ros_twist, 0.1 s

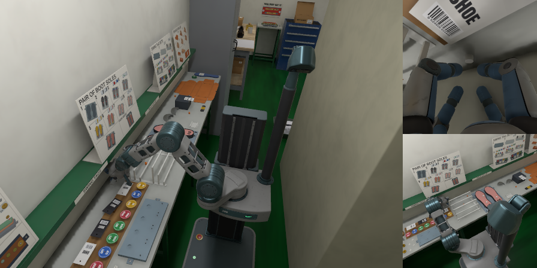R 94 -627 904, -34 -53 -78, 30 -84 45, 42, tips 0 -30 158, 30 0 158, 0 30 157, -30 0 157. Base. Camera 967 -11 1855, -81 -15 -56, -21 98 5

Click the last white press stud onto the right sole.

twist: {linear: {x: -0.015, y: -0.022, z: -0.049}, angular: {x: 0.00, y: 0.00, z: 0.00}}
gripper: {position: 0.045}
thumb: {thumb_x: 0.000, thumb_y: 0.000, thumb_z: 0.000}
index: {index_x: 0.000, index_y: 0.000, index_z: 0.000}
middle: {middle_x: 0.000, middle_y: 0.000, middle_z: 0.000}
ring: {ring_x: 0.000, ring_y: 0.000, ring_z: 0.000}
cmd_vel: {linear: {x: 0.000, y: 0.000}, angular: {z: 0.00}}
